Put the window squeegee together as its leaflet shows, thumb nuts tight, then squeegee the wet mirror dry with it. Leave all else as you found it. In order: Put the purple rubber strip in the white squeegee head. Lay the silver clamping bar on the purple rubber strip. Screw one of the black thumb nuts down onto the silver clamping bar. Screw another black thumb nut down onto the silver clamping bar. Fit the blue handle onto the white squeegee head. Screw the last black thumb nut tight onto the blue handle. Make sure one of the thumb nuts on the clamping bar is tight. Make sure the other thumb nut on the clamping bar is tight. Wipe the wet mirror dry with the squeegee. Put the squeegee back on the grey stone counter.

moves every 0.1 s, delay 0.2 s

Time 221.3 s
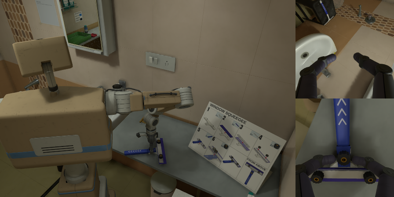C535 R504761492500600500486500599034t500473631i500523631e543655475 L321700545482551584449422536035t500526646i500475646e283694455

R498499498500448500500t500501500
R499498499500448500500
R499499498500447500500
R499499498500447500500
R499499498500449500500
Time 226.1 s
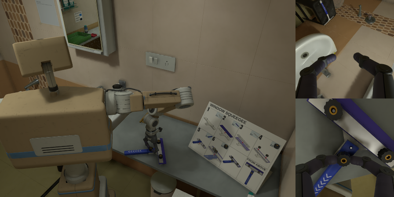C535 R504762491500600500556500417020t500480630i500516630e543654476 L321700545482551584449422536035t500526646i500474646e283694455

R498499499500552500500
R498499500500552500500t500503499
R499499500500552500500i500496498
R499499500500552500500t500504499i500495498
R499499500500552500500
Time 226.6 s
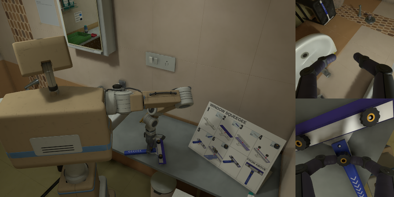C535 R504762491500600500460500408021t500479630i500517630e542655476 L321700545482551584449422536035t500526646i500475646e283694455

R499499500500552500500
R499499500500552500500
R500499500500552500500e499499504
R500499500500552500500
R500499500500552500500
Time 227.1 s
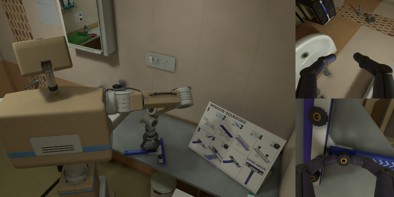C535 R503762491500600500401500483020t500480630i500517630e542655476 L321700545482551584449422536035t500526646i500474646e283694455

R500500499500553500500
R500499499500553500500
R500499499500552500500
R501499499500552500500
R501499499500552500500
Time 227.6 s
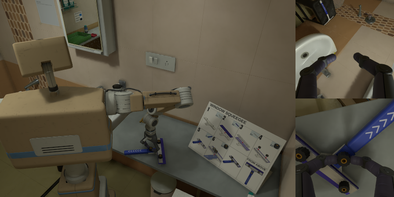C535 R504762492500600500432500574020t500480630i500517630e542655477 L321700545482551584449422536035t500526646i500475646e283694455

R501499499500552500500
R501499499501552500500
R501499499501548500500
R500499499500531500500
hold
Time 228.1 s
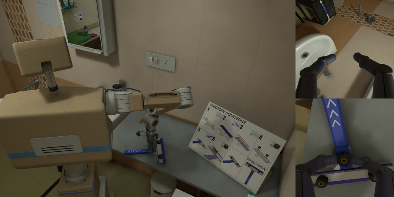C535 R504762492500600500524500597020t500480630i500517630e543655475 L321700545482551584449422536035t500526646i500475646e283694455

R499499499500501500500
hold
Rt500502500i500497499
R499498499500498500500t500501500i500499500
R499497499500492500500t500499500i500501500
R499497500500475500500t500497500i500503500e499497505
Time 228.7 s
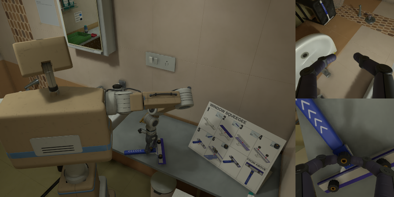C535 R504762492500600500550500587020t500480630i500517630e543655475 L321700545482551584449422536035t500526646i500475646e283694455

R499497500500457500500t500494500i500505499
R499497500501449500500t500492500i500509499
R499498499501448500500t500495500i500507500
R499498499500448499500t500499500
R498498499500449499500
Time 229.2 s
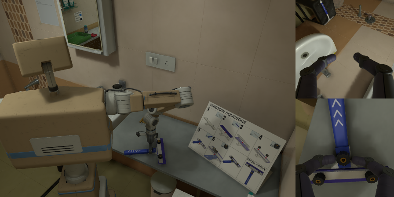C535 R504761492500600500496500600032t500474630i500522630e543654476 L321700545482551584449422536035t500526646i500475646e283694455

R498499499500447500500
R498499498500448500500
R499499498500449500500
R499499498500448500500
R499499498500448500500
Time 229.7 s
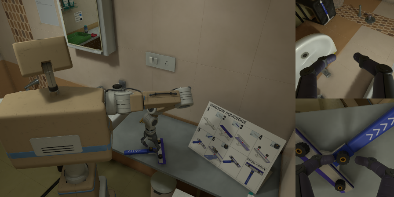C535 R503761492500600500414500551037t500473630i500526630e543655476 L321700545482551584449422536035t500526646i500475646e283694455

R499498498500448500500e499498503
R500498498500448500500
R500499498500449500500
R500499497500449500500
R500499498501448500500
